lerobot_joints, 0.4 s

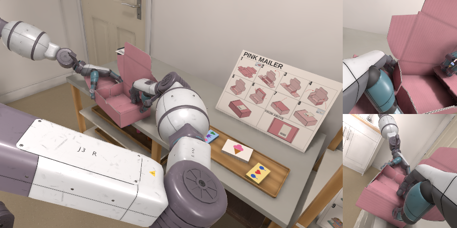R joints 82 50 -66 100 109 -45 -53, 690 -81 75, 5 34 -94, 16 93 34, 35, tips 21 29 153, 29 84 153, 5 87 154. L joints 98 59 -100 102 113 -8 19, 706 130 32, -12 -76 -64, -99 16 0, 119, tips 21 28 144, 30 -138 148, 6 -137 149. Torso joints 417. Base. Camera 135 -665 641, 64 47 -60, 64 -76 9
{"right_j1.pos": 81.8, "right_j2.pos": 50.2, "right_j3.pos": -66.0, "right_j4.pos": 100.5, "right_j5.pos": 108.8, "right_j6.pos": -45.5, "right_j7.pos": -52.7, "right_grip.pos": 30, "right_thumb_x.pos": 21.2, "right_thumb_y.pos": 29.5, "right_thumb_z.pos": 152.8, "right_index_x.pos": 29.4, "right_index_y.pos": 83.7, "right_index_z.pos": 153.4, "right_middle_x.pos": 5.3, "right_middle_y.pos": 86.7, "right_middle_z.pos": 154.0, "left_j1.pos": 97.9, "left_j2.pos": 59.0, "left_j3.pos": -100.3, "left_j4.pos": 102.4, "left_j5.pos": 113.5, "left_j6.pos": -8.2, "left_j7.pos": 18.9, "left_grip.pos": 100, "left_thumb_x.pos": 20.6, "left_thumb_y.pos": 27.6, "left_thumb_z.pos": 143.8, "left_index_x.pos": 30.1, "left_index_y.pos": -138.3, "left_index_z.pos": 147.8, "left_middle_x.pos": 6.0, "left_middle_y.pos": -136.5, "left_middle_z.pos": 149.2, "t1.pos": 417.2, "forward.pos": 0.0, "left.pos": 0.0, "turn_left.pos": 0.0}

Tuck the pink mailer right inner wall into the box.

{"right_j1.pos": 81.8, "right_j2.pos": 50.1, "right_j3.pos": -66.0, "right_j4.pos": 100.4, "right_j5.pos": 108.7, "right_j6.pos": -45.5, "right_j7.pos": -52.6, "right_grip.pos": 17, "right_thumb_x.pos": 22.1, "right_thumb_y.pos": 34.6, "right_thumb_z.pos": 151.9, "right_index_x.pos": 29.4, "right_index_y.pos": 83.4, "right_index_z.pos": 153.4, "right_middle_x.pos": 5.4, "right_middle_y.pos": 85.6, "right_middle_z.pos": 153.8, "left_j1.pos": 98.1, "left_j2.pos": 58.7, "left_j3.pos": -100.8, "left_j4.pos": 102.3, "left_j5.pos": 113.2, "left_j6.pos": -8.0, "left_j7.pos": 19.3, "left_grip.pos": 100, "left_thumb_x.pos": 22.4, "left_thumb_y.pos": 22.8, "left_thumb_z.pos": 144.6, "left_index_x.pos": 29.1, "left_index_y.pos": -132.3, "left_index_z.pos": 150.6, "left_middle_x.pos": 6.0, "left_middle_y.pos": -134.7, "left_middle_z.pos": 150.2, "t1.pos": 417.1, "forward.pos": 0.0, "left.pos": 0.0, "turn_left.pos": 0.0}
